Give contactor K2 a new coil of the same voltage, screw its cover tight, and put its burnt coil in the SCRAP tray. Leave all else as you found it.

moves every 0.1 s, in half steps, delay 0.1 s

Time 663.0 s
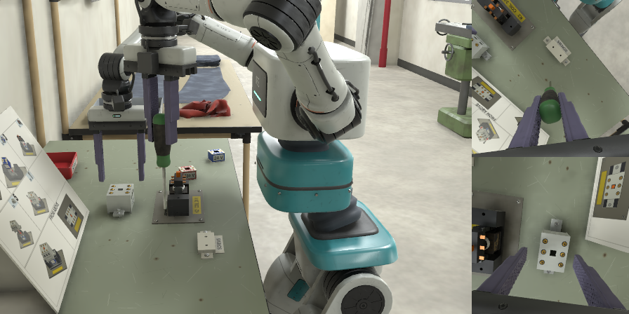C519 R437616559500600500400500492082e464525626 L468577497500600499587500451028e517514440

R592478509e529458520
R597492508502500499480e525466517
R592498509e519474512
R582498508e517478508
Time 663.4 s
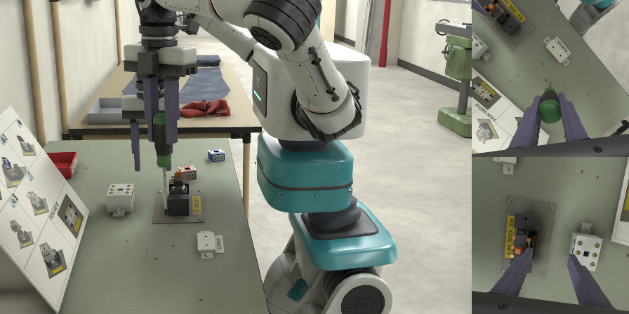C519 R458613561499600500400499492062e470517630 L468576497500600499587500451028e517514440

R561500504e513484506
R540500501e508490502
R520500502
hold
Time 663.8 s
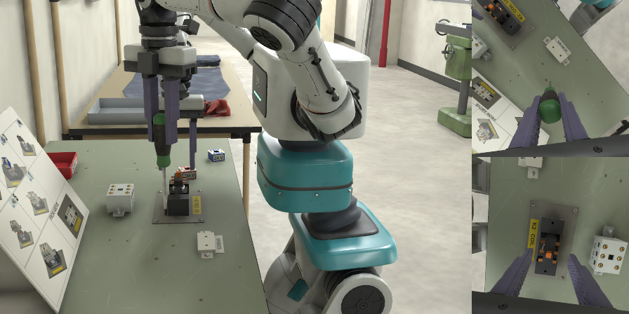C519 R468613562500600500400500492062e472514630 L468577497500600499587500451028e517514440

R500500500
hold
R500502500
R500510500
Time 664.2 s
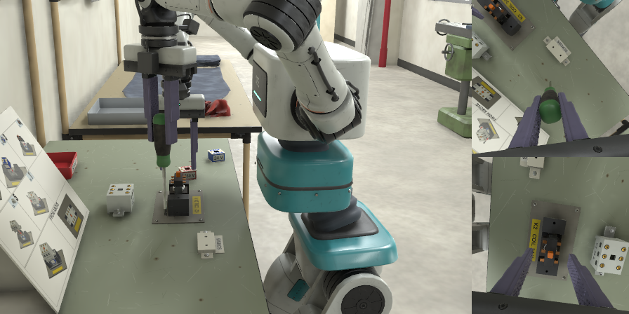C519 R468613562500600500400500492062e472515630 L468577497500600499587500451028e517514440

R500522500
R500534500
R500540500
R500534500
